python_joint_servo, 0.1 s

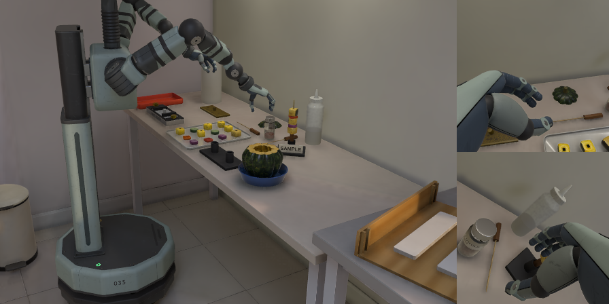R joints 129 14 36 94 39 9 0, 623 -143 159, 13 6 -99, 97 -20 11, 60, tips 12 3 104, 18 76 105, 3 76 105, -10 76 102. L joints 161 41 28 138 34 21 35, 482 163 258, 35 -58 -74, -86 -51 0, 25, tips 13 -21 104, 20 -58 106, 5 -58 105, -9 -34 55. Torso joints 596. Base. Camera -18 -1987 747, 24 90 -37, 97 -26 1
right.servo_j([2.251, 0.249, 0.632, 1.642, 0.683, 0.154, -0.001])
right.gripper.move(0.060)
right.move_thumb(0.012, 0.003, 0.104)
right.move_index(0.018, 0.076, 0.105)
right.move_middle(0.003, 0.076, 0.105)
right.move_ring(-0.010, 0.076, 0.102)
left.servo_j([2.818, 0.716, 0.493, 2.403, 0.586, 0.370, 0.619])
left.gripper.move(0.025)
left.move_thumb(0.013, -0.021, 0.104)
left.move_index(0.020, -0.058, 0.106)
left.move_middle(0.005, -0.058, 0.105)
left.move_ring(-0.009, -0.034, 0.055)
torso.move(0.596)
base.move(0.000, 0.000, 0.000)

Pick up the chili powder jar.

right.servo_j([2.159, 0.145, 0.627, 1.405, 0.601, -0.014, -0.179])
right.move_ring(-0.010, 0.077, 0.102)
left.gripper.move(0.026)
left.move_index(0.020, -0.059, 0.105)
left.move_middle(0.005, -0.059, 0.105)
